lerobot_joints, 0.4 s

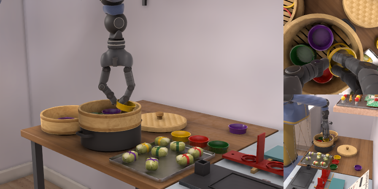R joints 117 49 -122 127 -71 6 -155, 607 -277 159, 1 0 -100, 75 -66 1, 3, tips 0 -13 176, 15 12 178, -15 13 178. Torso joints 669. Base. Camera -120 -1376 471, 59 78 -22, 80 -60 -1
{"j1.pos": 116.7, "j2.pos": 49.4, "j3.pos": -121.7, "j4.pos": 127.1, "j5.pos": -71.4, "j6.pos": 6.4, "j7.pos": -154.7, "grip.pos": 2, "thumb_x.pos": 0.0, "thumb_y.pos": -13.0, "thumb_z.pos": 175.6, "index_x.pos": 15.2, "index_y.pos": 12.1, "index_z.pos": 178.3, "middle_x.pos": -15.2, "middle_y.pos": 12.8, "middle_z.pos": 178.3, "t1.pos": 668.7, "forward.pos": 0.0, "left.pos": 0.0, "turn_left.pos": 0.0}

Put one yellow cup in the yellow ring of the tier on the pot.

{"j1.pos": 114.1, "j2.pos": 49.2, "j3.pos": -123.4, "j4.pos": 125.7, "j5.pos": -69.4, "j6.pos": 3.6, "j7.pos": -156.1, "grip.pos": 0, "thumb_x.pos": 0.0, "thumb_y.pos": -4.9, "thumb_z.pos": 172.6, "index_x.pos": 15.2, "index_y.pos": 2.6, "index_z.pos": 174.5, "middle_x.pos": -15.2, "middle_y.pos": 3.7, "middle_z.pos": 174.2, "t1.pos": 667.3, "forward.pos": 0.0, "left.pos": 0.0, "turn_left.pos": 0.0}
